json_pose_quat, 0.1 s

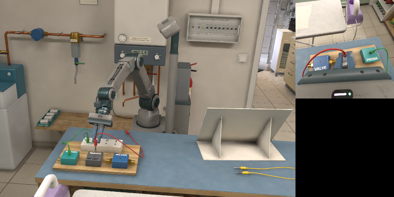R 267 670 997, 10 65 -76, 99 -10 4, 13. Base. Camera -18 1931 1705, 4 -93 -36, -100 -6 4
{"arm": {"position": [0.267, 0.670, 0.997], "rotation": [0.219, -0.691, -0.633, -0.271], "gripper": 0.013}, "base": [0.000, 0.000, 0.000]}

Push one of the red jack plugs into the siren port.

{"arm": {"position": [0.274, 0.675, 0.985], "rotation": [0.234, -0.700, -0.618, -0.272], "gripper": 0.000}}
